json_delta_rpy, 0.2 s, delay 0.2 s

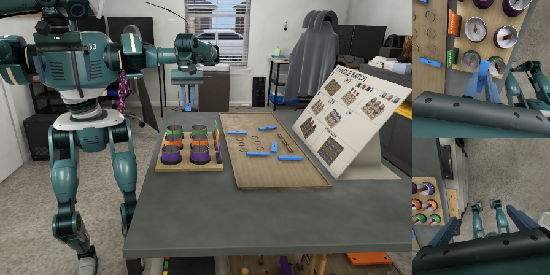R 416 1 275, 0 0 -100, 0 -100 0, 110. L 333 377 145, 2 1 -100, -28 -96 -1, 17. Base. Camera 1312 128 430, -88 28 -38, 31 95 0

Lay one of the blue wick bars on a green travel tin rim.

{"left": {"position": {"x": -2.2, "y": -9.8, "z": -17.2}, "grip": 0.08}}
